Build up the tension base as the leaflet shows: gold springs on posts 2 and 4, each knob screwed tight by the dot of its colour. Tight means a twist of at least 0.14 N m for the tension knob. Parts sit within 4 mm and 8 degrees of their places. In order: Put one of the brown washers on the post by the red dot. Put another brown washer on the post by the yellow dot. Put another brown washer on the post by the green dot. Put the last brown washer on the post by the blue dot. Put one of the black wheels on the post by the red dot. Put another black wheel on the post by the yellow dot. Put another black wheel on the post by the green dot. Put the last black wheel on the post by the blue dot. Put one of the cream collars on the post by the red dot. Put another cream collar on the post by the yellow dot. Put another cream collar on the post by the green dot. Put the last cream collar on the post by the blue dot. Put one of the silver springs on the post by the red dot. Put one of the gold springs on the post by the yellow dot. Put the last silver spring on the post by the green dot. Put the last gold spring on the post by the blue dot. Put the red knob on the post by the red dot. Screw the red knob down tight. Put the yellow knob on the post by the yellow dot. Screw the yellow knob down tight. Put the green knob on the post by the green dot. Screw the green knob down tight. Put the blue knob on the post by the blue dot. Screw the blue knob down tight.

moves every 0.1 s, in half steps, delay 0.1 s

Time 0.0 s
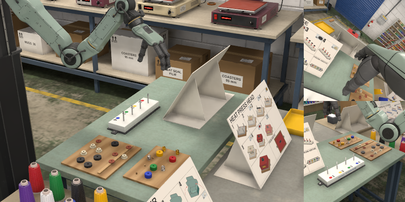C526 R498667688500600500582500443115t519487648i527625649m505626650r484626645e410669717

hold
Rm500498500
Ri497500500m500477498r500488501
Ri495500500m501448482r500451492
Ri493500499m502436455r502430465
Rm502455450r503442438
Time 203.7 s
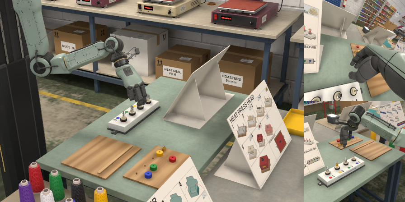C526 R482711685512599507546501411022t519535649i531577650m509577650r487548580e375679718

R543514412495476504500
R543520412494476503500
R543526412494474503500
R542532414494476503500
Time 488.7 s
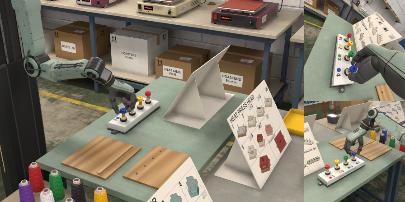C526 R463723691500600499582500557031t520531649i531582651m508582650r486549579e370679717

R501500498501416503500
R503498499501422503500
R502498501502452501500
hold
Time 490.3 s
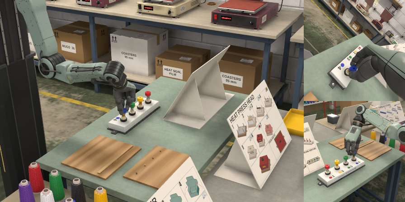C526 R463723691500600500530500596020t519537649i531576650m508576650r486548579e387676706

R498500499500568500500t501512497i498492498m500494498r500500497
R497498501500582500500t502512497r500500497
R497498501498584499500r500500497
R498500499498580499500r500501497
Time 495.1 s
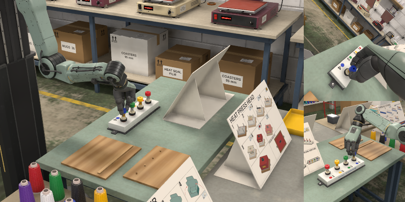C526 R463723691500600500528500596021t519536649i531576651m508576651r486548580e388676706

R498500499500502500500t502510497i499492498m499492497r500500496
R498500499500508500500t502511497i499492498
R498500499500538500500t502511497i499492498m500492497r500500496
R498498499500568500500r500500497
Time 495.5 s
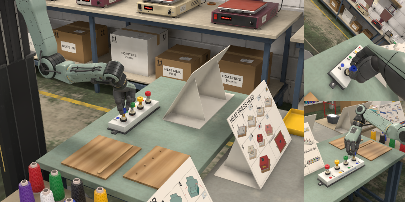C526 R463723691500600500532500595019t519537648i531575650m508576650r486548576e387676706

R496498498500582500500m500493498r500500497
R496500500498584499500r500501497
R497500501498582499500
R497500501498578499500r500501497
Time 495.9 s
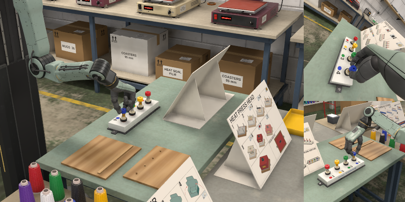C526 R463723691499600500578500563019t519537648i531575650m508576650r486549572e373679715

R497498501498572499500
R497498501498564499500r500501497
R497500501499560497500
R497500501499556497500
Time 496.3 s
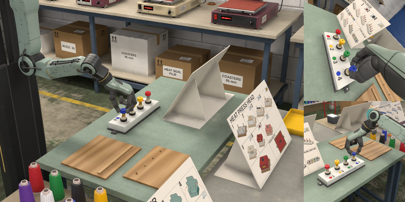C526 R463723691499600500599501513019t519537648i531575650m508575650r486550569e360679723

R497498501500554500500r500502499
R497498501500552500500
R497498501498534499500
R497498501498514499500
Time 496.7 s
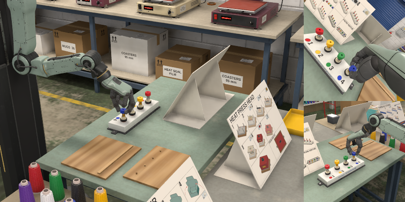C526 R463723691500600501596500471019t519537648i531575650m508575650r486552567e353678725

hold
hold
R498500499499498502500t501509498i499493498m500494498
R498500499499496502500t500504499i499497499m500498499
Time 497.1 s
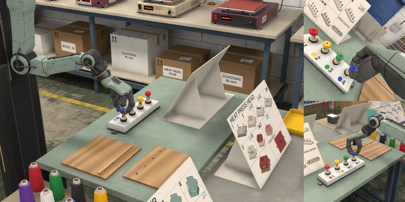C526 R463723691501600500594499466019t519537648i531575650m508575650r486552567e352678725

Rt499500500i500501500m500501500
R497500501502496501500t500499500
Ri500501500m500501500
R498500499500494500500t500499500
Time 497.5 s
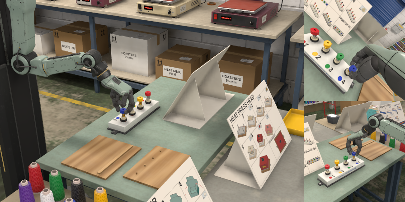C526 R463723691500600500595500468022t519536648i531577651m508577651r486552567e352678725

R500500500500476500500t500498500i500502500m500502500
R500500500500456500500t500495500i499505499m500505499r500499502
R499500497500448500500t500496500i499505499m500505499r500497507
R499500497500444500500i500502499r500497508
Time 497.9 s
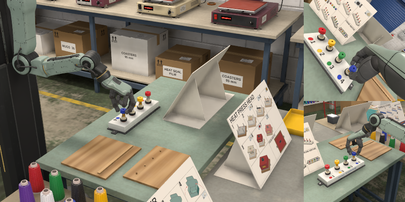C526 R462723691500600500599500486027t519534648i531580650m508580650r486552568e354679725

R501500498500440500500m500501500r500498508
R501500498500436500500i500499500m500499500r500499505
R503500499500430500500r500500504
R503500499501424503500r500500502
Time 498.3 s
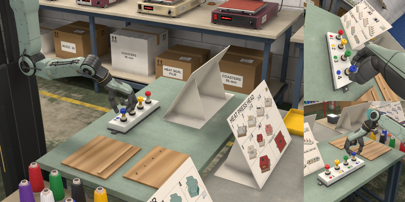C526 R462723691500600500595500531032t519531648i531582650m508582650r486548578e363679722

R502500496501418503500
R502498496501416503500
R503498499501416503500
R502500501501422503500
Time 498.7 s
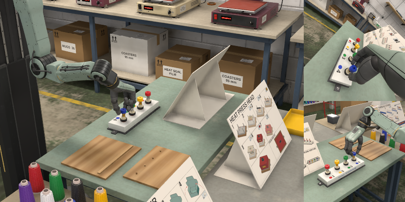C526 R463723690501600499559500580031t519531648i531582650m508582650r486548579e378678711

R502498501501452503500
R500498500
R498500499500498500500
R498500499500500500500
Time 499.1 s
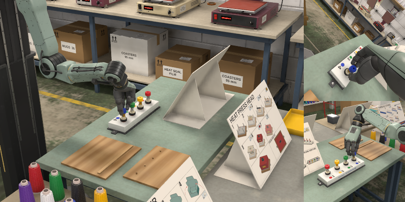C526 R463723690500600500526500597031t519531648i531582650m508582650r486548579e388676706

hold
R502500501
hold
R502500501
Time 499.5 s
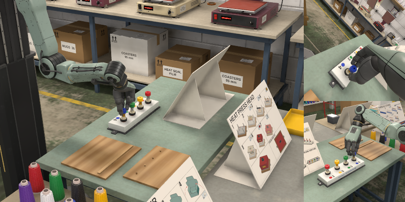C526 R463723690500600500526500597031t519531648i531582650m508582650r486548579e388676706

R502502501
hold
hold
hold
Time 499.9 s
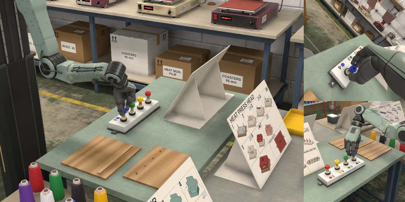C526 R463724691500600500526500597031t519531648i531582650m508582650r486548579e389676705

R500500500500502500500t500502500i500497500m500497500
Rt500504500i500496500m500495500
R500498500500502500500i500496500
R500498500500504500500t500503500i500496500m500495500
R500500500500504500500t500503500i500496500m500495500
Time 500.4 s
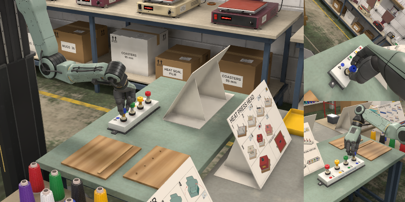C526 R463723691500600500527500596024t519535648i531578650m508577650r486548579e388676706

R500500500500504500500t500503500i500501500m501500500
Rt501502499i500499499m500499499
R498502499500508500500t501507498i499497499m500497498r500500497
R498502499500538500500t501511497i499493498m499494497r500500496
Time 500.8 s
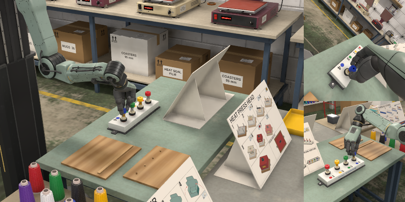C526 R463723691500600500530500595022t519536649i531577650m509576650r486548579e388676706

R497500501500568500500
R497498501500580500500r500500497
R497500501498584499500r500500497
R499500502498582499500m500494499r500500497
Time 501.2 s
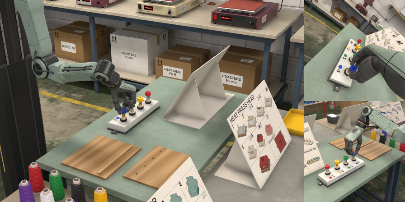C526 R463724691499600500567500574019t518537648i531576649m508575649r486549575e377678712

R499498502499578497500r500501497
R499500502499570497500t503510498r500501497
R499500502498562499500
R499500502498560499500i499495499m500495498r500501497
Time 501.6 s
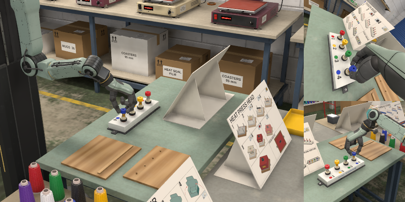C526 R463724691499600501597501524019t519537648i531576649m508575650r486549571e362679722

R498500504498556499500
R498500504498554499500
R501500503500550500500t502510497r500502499
R501500503501534498500
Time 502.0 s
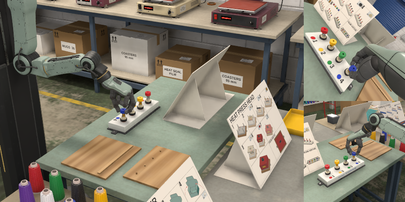C526 R463724691499600500598501480019t519537648i531576650m508575650r486550568e354679725

hold
R501500503498502499500
hold
hold
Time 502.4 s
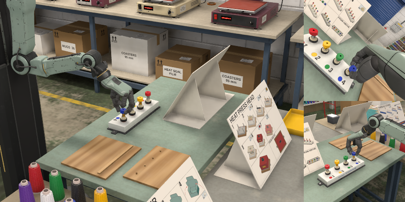C526 R463724691500600500594500466019t519537648i531576650m508575650r486552568e352678725

Rt503509498i499496499
R499500502499496502500t501504499i500498499m500498499
Rt500499500i500501500m500501500
R502500501502496501500
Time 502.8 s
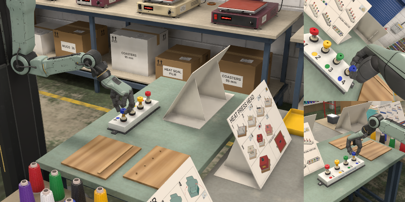C526 R463724691500600500594500467020t519537648i531576650m508576650r486552568e352678725

Rt500499500m500501500
R500500500500494500500t500499500i500501500m500501500
R500500500498476499500t500498500i500503500m500502500
R500500500500456500500t500497500i500503500m500503500
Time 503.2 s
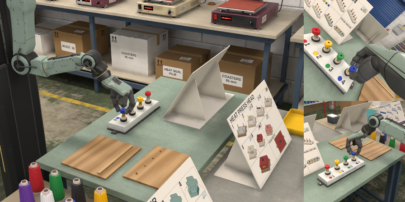C526 R463724691500600500596500472024t518535648i531578650m508577650r486552568e353678725

R498500499500448500500
R499500497500444500500t500499500
R502500496500440500500t501499500m500502500r500498505
R501500498502436501500i500501500m500501500r500497508
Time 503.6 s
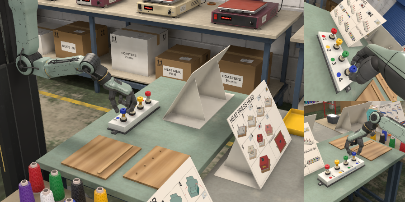C526 R463724691500600500599500513029t518532648i531580650m508580650r486552568e358679724

R501500498501430503500r500497508
R501500498499424502500r500499506
R501500498502422501500r500499504
R502500496501420503500r500500503
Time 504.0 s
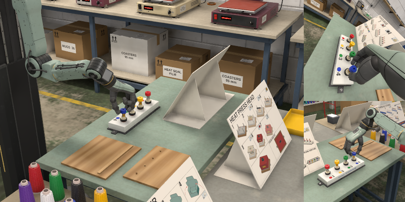C526 R463724691501600499577500563030t519532648i531581650m508581650r486549577e370679717

R504500497501420503500
R503498499501430503500
R500498500501460503500
hold
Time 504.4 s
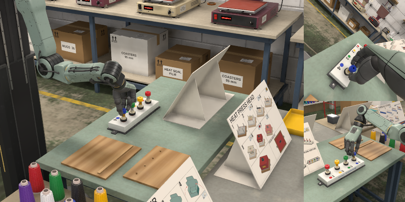C526 R463724690501600500534500594030t519532648i531581650m508581650r486549580e385677707

hold
R499500502500500500500
hold
hold
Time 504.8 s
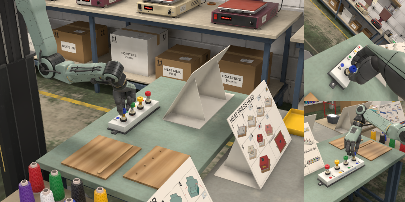C526 R463723691500600500531500595030t519532648i531581650m508581650r486549580e387676706

hold
hold
R498500499
R496500498
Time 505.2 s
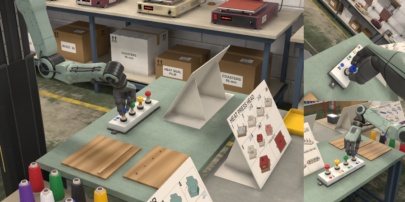C526 R463724691500600500532500595030t519532648i531581650m508581650r486549580e387676706

R498500499
hold
hold
R500500500500502500500t500501501i500498501m500497500
Rt500504501i500496501m500495500
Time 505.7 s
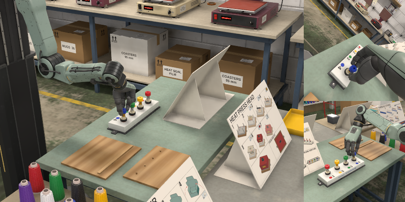C526 R463724690500600500532500595030t519532648i531581650m508581650r486549580e387676706

R500500500500502500500i500495500m500495500
R500500500500504500500t500506500i500493500m500494500
R500500500500504500500t500506499i500495499m500500499
R498500499500504500500t500502499i500497499m500498499
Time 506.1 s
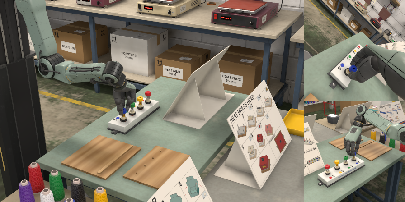C526 R463724691500600500534500594022t519536649i531577651m508577651r486549580e386676707

Rt501511497i499494498m500493498r500500499
R501498498500502500500t503519494i498490497m499489496r500500496
R500498500500504500500t503523493i498487496m499487495
R500498500500510500500t503525491i498486495m499487494r500500496
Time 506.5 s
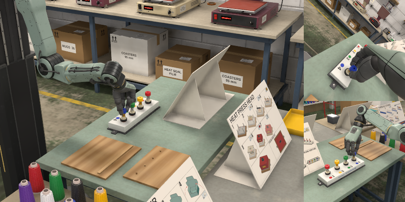C526 R463724691500600500536500593019t519538649i531575650m508576650r486549578e386677707

R498498499500534500500r500500497
R498498499500562500500t503522493i498489496m500489495r500500497
R498498499498574499500t503520494m500489496r500501497
R497498501498576499500t503523492i497488496m500488495r500501497
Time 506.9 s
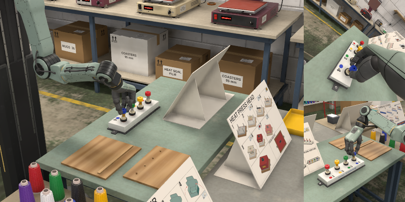C526 R463724691499600500559500581017t519538648i532574650m508575650r486549573e379678711

R497498501498576499500t504525491i497487496m499486494r500501497
R498498499498576499500t506527490i497486495m499485493r500501497
R498498499499572497500r500501497
R499498497499566497500t509526490m499484493r500501498
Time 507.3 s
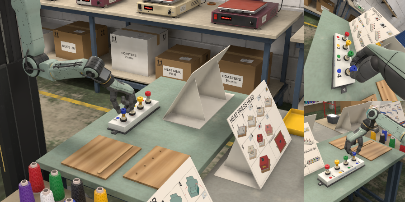C526 R462724691499600500593501536017t515539648i531574650m509577650r486550569e365679721

R499498497498560499500
R499498497498558499500t512526491i497488496m498482493
R499498497498556499500
R500496496498540499500t516526491r500501500
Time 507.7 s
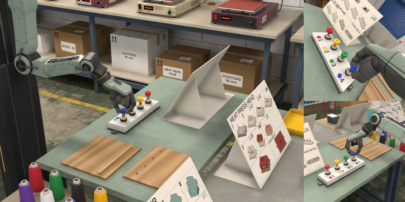C526 R462724692500600501600500490016t511540647i532572649m509578650r486551567e355679725

R499498493498520499500
hold
Rt514526491m499481492
Rt514525491m499482492
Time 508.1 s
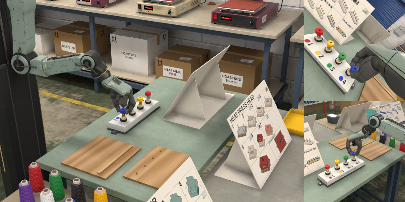C526 R463724692500600501596500473016t514539648i531571649m508578651r486552567e352678725

Rt507512497i499495499m500491497
R497498492499502502500t499500500i500499500m500500501
Ri500500499m500501500
Rt499500499i499500499
